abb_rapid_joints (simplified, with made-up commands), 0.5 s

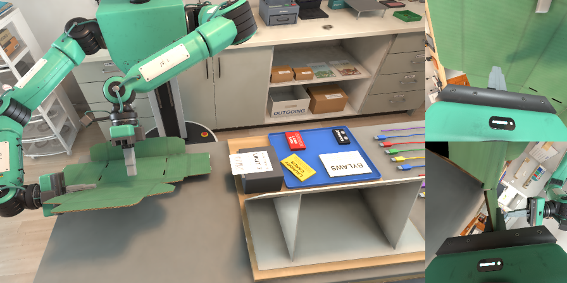R joints 63 43 -66 66 -27 73 -44, 694 -203 75, -5 99 -13, -68 7 73, 3. L joints 109 7 -110 85 68 -65 -5, 718 -68 147, 65 -4 -76, -76 3 -65, 0. Torso joints 509. Base. Camera 1164 91 659, -70 9 -71, 18 98 -5
T_ROB_R: MoveAbsJ [63.0,43.1,-66.1,65.6,-26.6,73.3,-44.2], v10, fine, tool0;
T_ROB_R: g_MoveTo 2.6;
T_ROB_L: MoveAbsJ [109.1,6.8,-109.5,85.1,68.5,-65.3,-5.1], v10, fine, tool0;
T_ROB_L: g_MoveTo 0.0;
Set_torso [509.3];
Set_base [0.0,0.0,0.0];

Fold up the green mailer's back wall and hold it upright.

T_ROB_R: MoveAbsJ [59.6,43.2,-61.0,68.3,-34.1,70.7,-70.0], v50, fine, tool0;
T_ROB_R: g_MoveTo 0.0;
T_ROB_L: MoveAbsJ [108.6,6.5,-110.0,84.9,67.1,-64.9,-4.3], v20, fine, tool0;
T_ROB_L: g_MoveTo 0.3;
Set_base [0.1,-0.1,0.0];
